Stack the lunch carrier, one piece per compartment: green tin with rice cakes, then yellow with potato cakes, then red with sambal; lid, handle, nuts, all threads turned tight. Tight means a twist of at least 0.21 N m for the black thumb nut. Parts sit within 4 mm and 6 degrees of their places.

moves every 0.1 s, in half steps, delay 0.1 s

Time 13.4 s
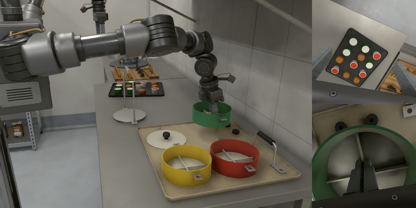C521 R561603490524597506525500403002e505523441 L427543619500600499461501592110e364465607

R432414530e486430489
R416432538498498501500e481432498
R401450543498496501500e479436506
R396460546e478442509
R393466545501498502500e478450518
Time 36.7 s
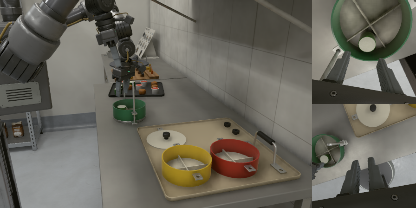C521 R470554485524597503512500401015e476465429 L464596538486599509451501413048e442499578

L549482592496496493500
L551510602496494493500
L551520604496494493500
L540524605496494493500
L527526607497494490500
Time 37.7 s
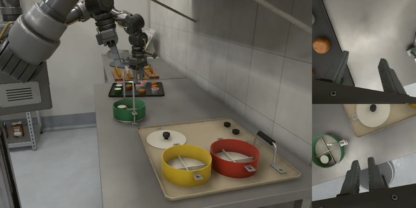C521 R470554486524597503512500401015e476465429 L479597589498600500460499408054e426503606

L481526608498494492500e446540561
L477526610498492492500e444542557
L474526607497492490500
L472526608497494490500
L471526607498494492500e448540540
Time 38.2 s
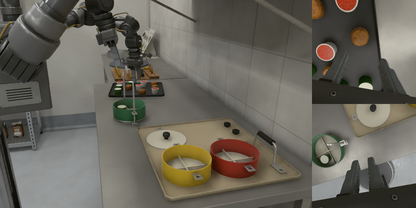C521 R470554486524597503512500401015e476465429 L474604617506600498466500406054e412513621

L471524607498494492500e456540533
L470526605496494493500e460532527
L471524602497494490500
L473522592498494492500e475534517
L481514568499496494500
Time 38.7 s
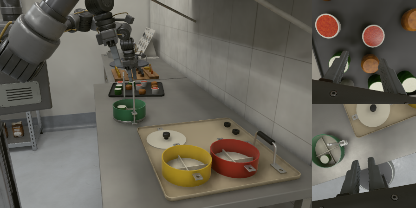C521 R470554486524597503512500401015e476465429 L467611644513599495470499404054e401522629

L487510545
L494504523501498497500
hold
hold
hold
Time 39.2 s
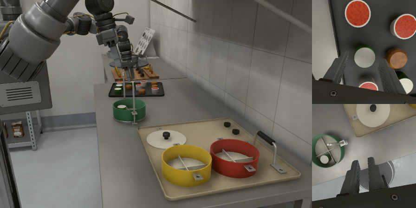C521 R470554485524597503512500401015e476465429 L463613655517598495473500404054e399526631

hold
L501514497
L503526496
L503530496
L502522499
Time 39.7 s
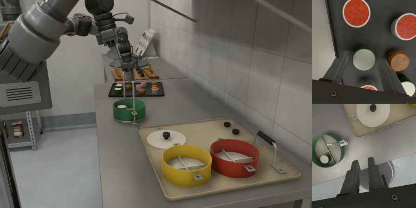C521 R470554485524597503512500401015e476465429 L464617654517598495473500404054e399527631

L500514500
hold
L499500498
L499498498500500500480
hold
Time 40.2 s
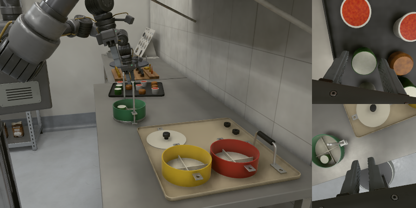C521 R470554485524597503512500401015e476465429 L464619654517598495473500404054e400529631

hold
hold
hold
hold
hold
L500476500
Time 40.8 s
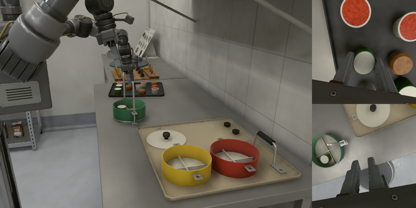C521 R470554486524597503512500401015e476465429 L464619654517598495473500404036e399529631

L501448497
L503420480500502500500
L505410457
L510428426500504500500
L513458402501506502500
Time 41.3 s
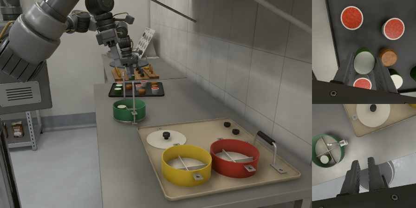C521 R470554486524597503512500401015e476465429 L464605651517598495472500404035e397521631

L517480386501508502500
L519488383500506500500
L516490382498506501500
L515490383498506501500e526484485
L515488383498506501500
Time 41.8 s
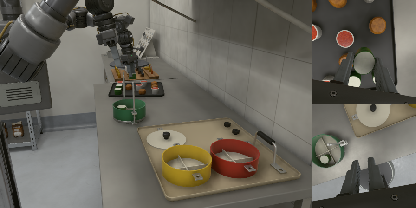C521 R470554486524597503512500401015e476465429 L468599623516599495467501406035e397517630

L515488383500506500500
L518488381499508498500
L516490382
L516490382498506501500
L516488382498508501500
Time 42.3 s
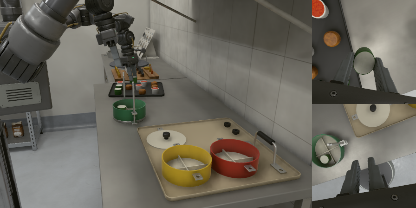C521 R470554486524597503512500401015e475465429 L472596593516598494462501408035e408514624

L517488384498508501500e562482451
L516488382500506500500e565480442
L515490383500506500500e565482438
L515490383500506500500
L516490385500506500500
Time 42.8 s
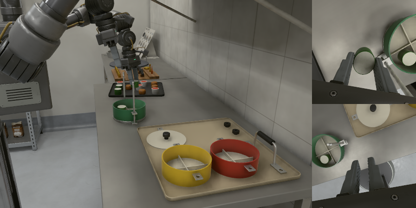C521 R470554486524597503512500401015e476465429 L477593563516599493457500410035e425510610

L515488383500506500500
L516488389498506501500
L514490399497506499500
L510494423
L507494447499504498500
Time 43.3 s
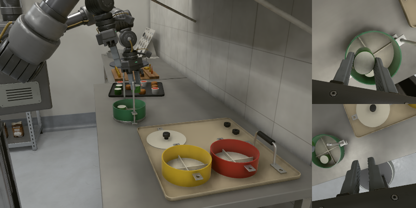C521 R470554485524597503512500401015e476465429 L480591534515599492452500412035e440507591

L503496476500502500500
hold
hold
hold
hold
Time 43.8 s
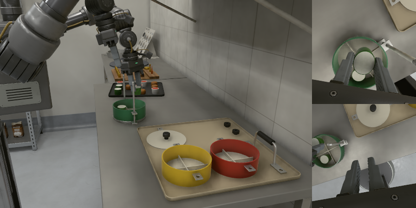C521 R470554485524597503512500401015e476465429 L481590527515599492451500413035e443507585

L499524498
L499554498e511530499
L498584501
L501596502
L500588500
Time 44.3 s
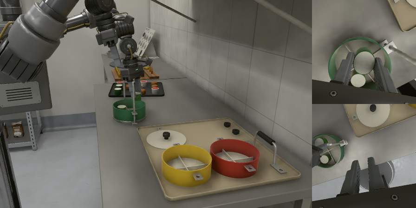C521 R470554485524597503512500401015e476465429 L481599527515599492451500413035e444513585

L500564500
L497542499
L497530499500500500513
hold
hold
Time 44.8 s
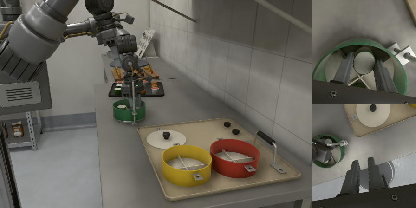C521 R470554485524597503512500401015e476465429 L481616527515599491451500413038e447525584

L500500500
L500500500
hold
hold
L500478500
L501452502500496500500
